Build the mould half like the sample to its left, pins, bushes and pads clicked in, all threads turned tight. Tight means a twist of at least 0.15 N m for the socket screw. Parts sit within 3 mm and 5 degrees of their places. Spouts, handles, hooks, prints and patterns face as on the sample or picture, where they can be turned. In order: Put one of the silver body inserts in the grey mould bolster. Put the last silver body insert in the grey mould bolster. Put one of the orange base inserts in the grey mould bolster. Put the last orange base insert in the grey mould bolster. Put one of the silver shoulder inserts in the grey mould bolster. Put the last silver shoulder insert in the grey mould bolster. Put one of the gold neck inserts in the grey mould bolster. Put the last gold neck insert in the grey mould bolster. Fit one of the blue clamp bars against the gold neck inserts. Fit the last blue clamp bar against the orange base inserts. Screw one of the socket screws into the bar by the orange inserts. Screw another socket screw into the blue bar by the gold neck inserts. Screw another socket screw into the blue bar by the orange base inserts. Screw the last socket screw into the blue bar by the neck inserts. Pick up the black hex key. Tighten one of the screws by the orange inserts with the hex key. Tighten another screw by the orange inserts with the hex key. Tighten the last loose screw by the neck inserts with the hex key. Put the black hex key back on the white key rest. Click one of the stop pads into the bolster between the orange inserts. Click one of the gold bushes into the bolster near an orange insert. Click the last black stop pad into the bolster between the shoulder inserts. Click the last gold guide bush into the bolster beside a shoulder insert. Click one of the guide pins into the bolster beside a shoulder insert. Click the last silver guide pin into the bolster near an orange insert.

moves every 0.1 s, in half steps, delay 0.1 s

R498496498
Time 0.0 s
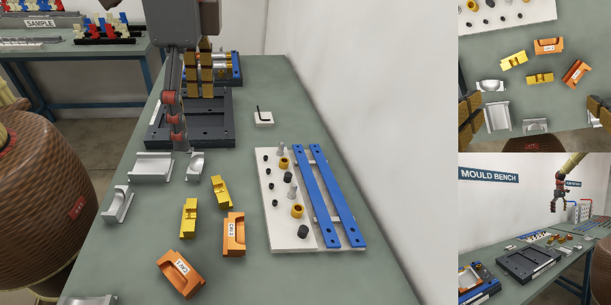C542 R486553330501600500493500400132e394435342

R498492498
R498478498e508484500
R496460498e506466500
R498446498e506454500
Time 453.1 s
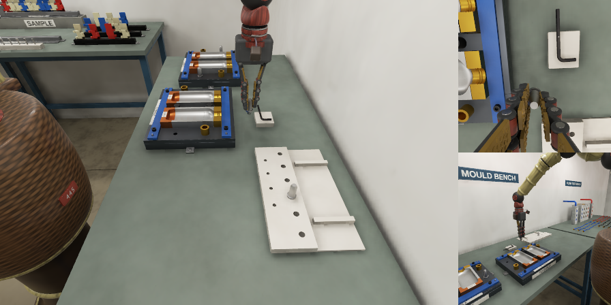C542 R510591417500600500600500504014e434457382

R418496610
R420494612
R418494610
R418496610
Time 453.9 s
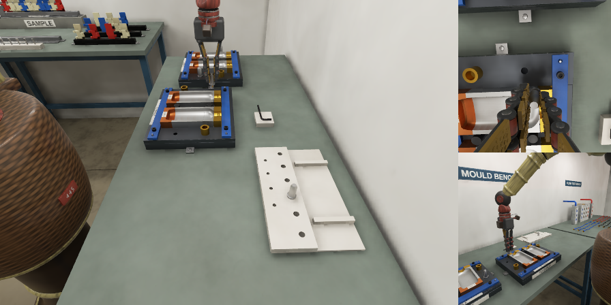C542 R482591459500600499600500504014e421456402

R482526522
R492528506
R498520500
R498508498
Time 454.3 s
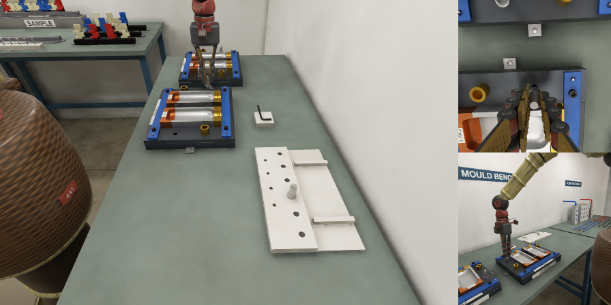C542 R479597463499600500600501504014e420460406

hold
hold
hold
hold
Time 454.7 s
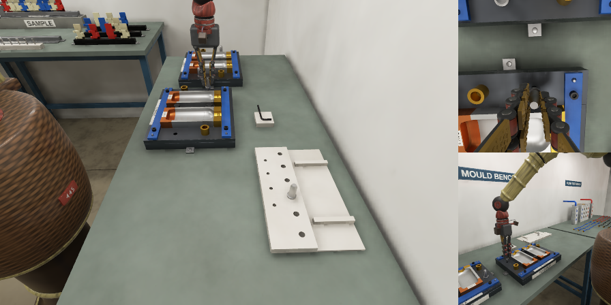C542 R478598463499600500600501504014e420460407

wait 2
R498498498
R498502498
R498510498
R498512498
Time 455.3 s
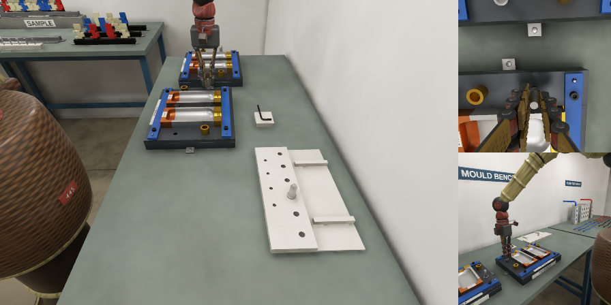C542 R479599463499600500600501504014e421461407

R498510498
R498506498
hold
hold
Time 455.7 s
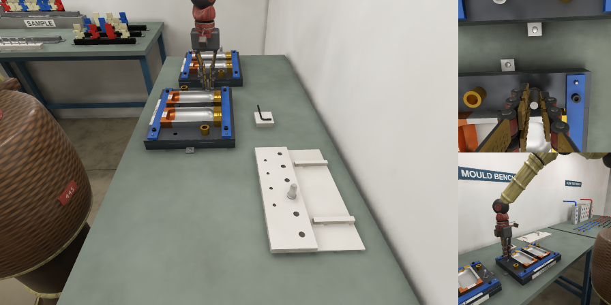C542 R478601463499600500600501504014e421462408

hold
R498506496
R498508496
R498514496
R498516498
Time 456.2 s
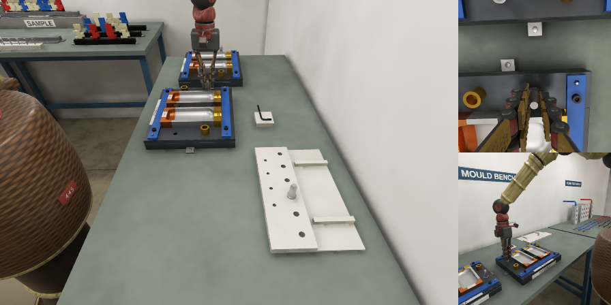C542 R478601463499600500600501504014e422463408

R498520498
R498524498
R498526496
R498526496
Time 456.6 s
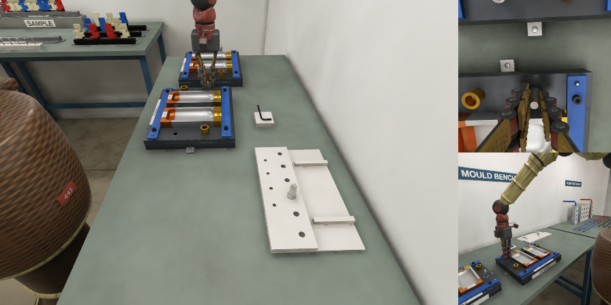C542 R478603463499600500600501504014e423464409

hold
hold
hold
R498514496
R498510496
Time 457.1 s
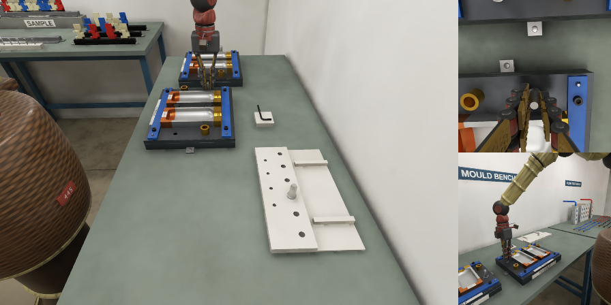C542 R478603463499600500600501504014e423465409

R498504496
R498498496
R498494496
R498492496
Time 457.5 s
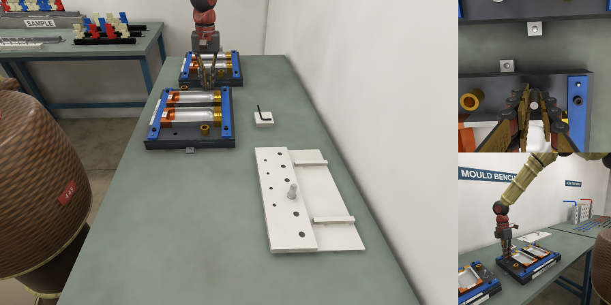C542 R478603463499600500600501504014e422464408

hold
hold
hold
R498492496500500498510
hold
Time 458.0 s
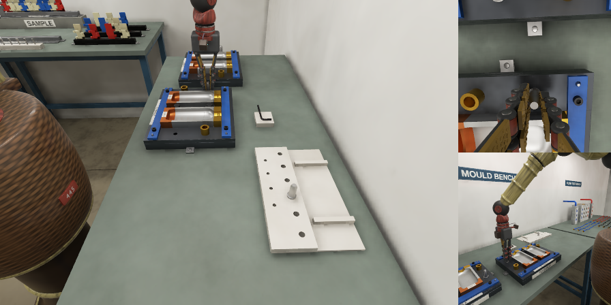C542 R478603463499600500600501504014e422463408

hold
hold
hold
hold
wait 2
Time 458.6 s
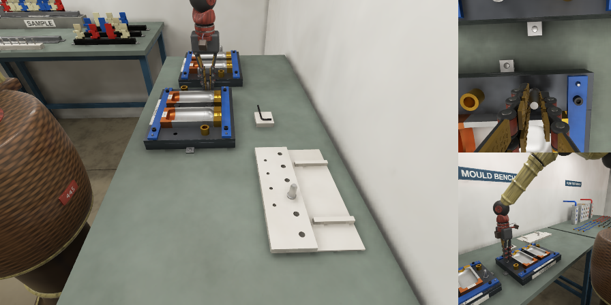C542 R478603463500600501600500504014e422463408

hold
hold
hold
hold
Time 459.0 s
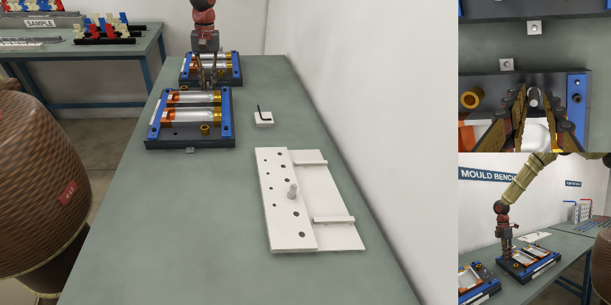C542 R478602463500600500600500504024e422463408

hold
hold
R498484498
R498470498
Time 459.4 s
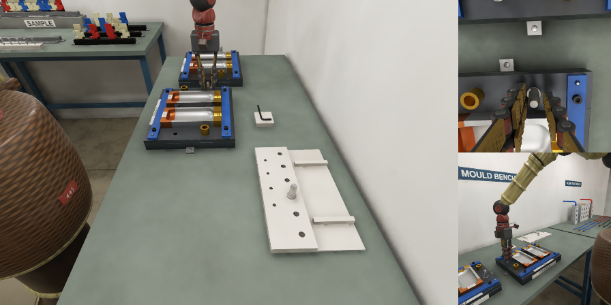C542 R478602463500600500600500504024e421462408

R498450498
R500440492500500500503
R508448478
R518466458
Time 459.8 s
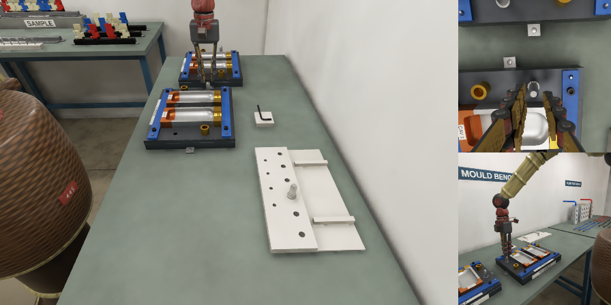C542 R479592462500600501600500504024e419456404

R532484430
R546492408
R552498388
R556498380
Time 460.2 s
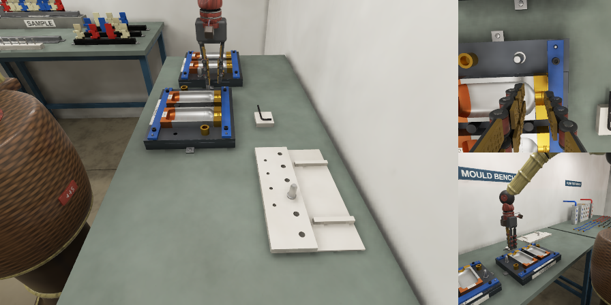C542 R488590445500600501600500504027e423453395

R556496378
R556496380
R558496380
R558496378
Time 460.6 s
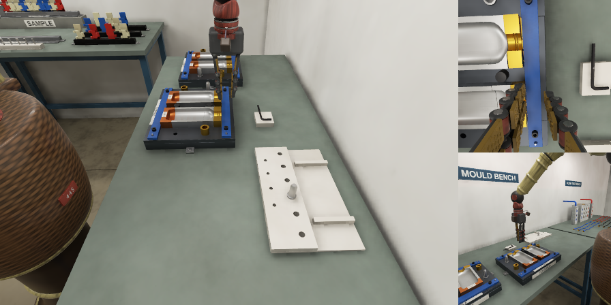C542 R500590420500600501600500504027e429452382

R558498378
R558496378
R558496380
R558496380
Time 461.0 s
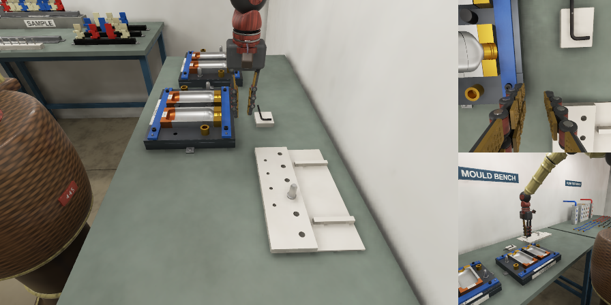C542 R512590395500600501600500504027e435453370

R558498380
R556498378
R558496378500500500500
R556498380
